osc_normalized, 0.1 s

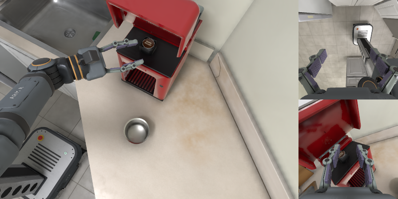R 582 -485 1248, 79 -58 -17, -60 -68 -43, 44. L 308 302 1356, 0 0 -100, 0 -100 0, 106. Camera 328 -649 1688, 33 12 -94, 48 -88 5

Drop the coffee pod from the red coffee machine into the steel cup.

[0.042, 0.010, -0.014, -0.090, 0.010, 0.074, 0.18, 0.000, 0.000, 0.000, 0.000, 0.000, 0.000, -1.00]
